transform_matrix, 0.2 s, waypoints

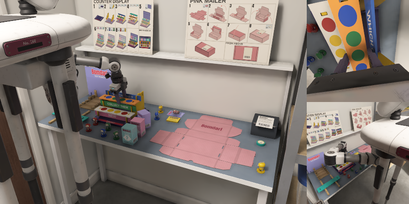R 711 55 123, 17 0 -98, 98 1 17, 55. Base. Camera -439 -775 737, 80 43 -41, 46 -89 -4
matrix: -0.006 0.985 0.173 0.711 1.000 0.006 0.005 0.055 0.004 0.173 -0.985 0.123; gripper: 0.055
base: 0.000 0.000 0.000

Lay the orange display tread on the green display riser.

matrix: -0.007 0.985 0.173 0.713 1.000 0.006 0.005 0.055 0.004 0.173 -0.985 0.119; gripper: 0.045
